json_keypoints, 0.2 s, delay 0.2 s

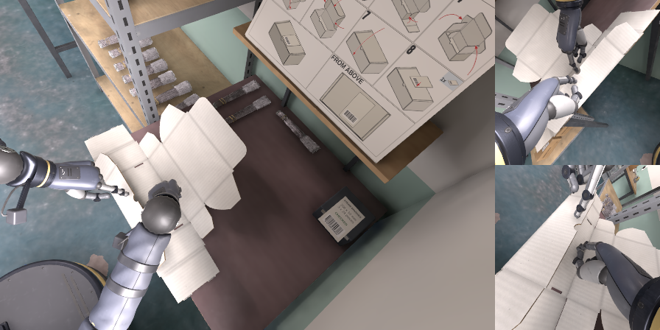R 633 -71 805, 24 -16 -96, 6 99 -15, 0, tips 33 78 94, 30 111 121, 5 40 64, -10 37 59, -22 38 54. L 490 60 834, -2 0 -100, -95 32 2, 0, tips 33 -78 94, 30 -118 118, 5 -40 64, -10 -38 59, -22 -38 55. Base. Camera 582 -326 1528, 37 30 -88, 79 -61 13
{"right": {"points": [604.9, -51.2, 919.8, 632.5, -80.5, 806.3, 633.7, -60.8, 803.3], "thumb": [32.5, 77.9, 94.2], "index": [29.9, 111.3, 120.9], "middle": [5.3, 39.9, 64.0], "ring": [-9.9, 37.3, 59.1], "little": [-22.2, 37.6, 54.3]}, "left": {"points": [492.2, 59.5, 953.5, 480.6, 62.9, 833.7, 499.5, 56.5, 833.3], "thumb": [32.9, -78.5, 94.1], "index": [29.8, -118.5, 117.9], "middle": [5.4, -40.3, 64.2], "ring": [-9.8, -37.5, 58.7], "little": [-21.8, -37.9, 54.6]}, "base": [0.0, 0.0, 0.000]}

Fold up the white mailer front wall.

{"right": {"points": [603.1, -43.2, 899.7, 629.4, -80.3, 788.2, 630.5, -60.4, 783.7], "thumb": [33.3, 77.6, 94.3], "index": [37.9, 111.3, 120.9], "middle": [5.4, 40.0, 63.9], "ring": [-10.0, 37.4, 58.9], "little": [-22.0, 37.7, 54.3]}, "left": {"points": [443.1, 76.1, 933.7, 463.6, 69.6, 815.2, 482.0, 63.5, 820.4], "index": [29.1, -121.0, 116.1], "middle": [5.4, -40.4, 64.1], "ring": [-9.8, -37.9, 59.1], "little": [-21.5, -38.0, 54.7]}}
